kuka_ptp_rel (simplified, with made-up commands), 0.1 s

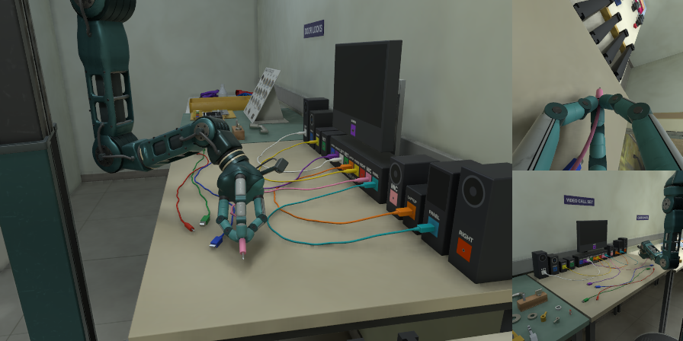R joints 44 -10 120 -16 -64 108, 241 -356 903, -31 -81 -49, -89 7 44, 2, tips 0 -9 153, 10 6 154, -7 4 152. Torso joints 695. Base. Camera 42 -922 1210, 36 88 -30, 92 -38 -3

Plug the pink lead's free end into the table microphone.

PTP_REL {A1 0.00, A2 0.22, A3 1.46, A4 1.27, A5 -1.16, A6 -1.77}
GRIP(0.5)
